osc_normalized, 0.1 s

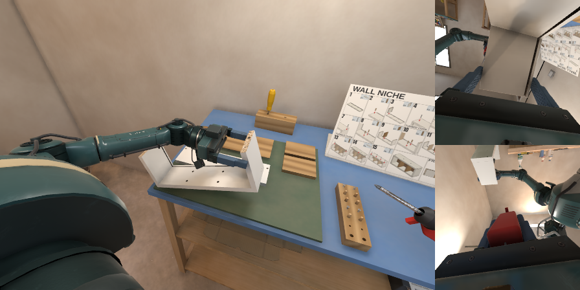R 458 -171 1036, -23 95 23, -97 -20 -15, 42. L 472 219 1022, 27 -96 -3, 96 27 0, 99. Base. Head 36 38. Camera 100 50 1353, 64 46 -62, 58 -81 0

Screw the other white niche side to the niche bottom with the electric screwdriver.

[0.000, -0.009, -0.002, 0.000, 0.000, 0.000, 0.42, 0.017, -0.070, -0.124, 0.096, 0.025, 0.000, -0.63, 0.000, 0.000, 0.000, 0.000, 0.000]
